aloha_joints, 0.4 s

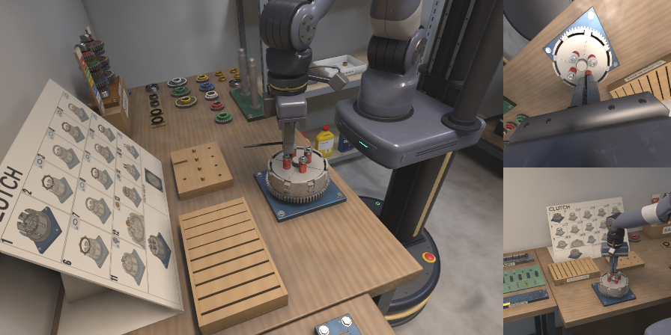R joints -26 27 92 0 60 -138, 439 184 1003, 1 0 -100, 28 96 0, 4. Torso joints 525. Base. Camera 635 631 1344, -20 -75 -63, -95 31 -8
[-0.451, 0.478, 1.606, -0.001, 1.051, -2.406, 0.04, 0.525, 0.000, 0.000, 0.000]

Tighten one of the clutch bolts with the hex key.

[-0.456, 0.483, 1.606, -0.001, 1.045, -1.926, 0.00, 0.525, 0.000, 0.000, 0.000]
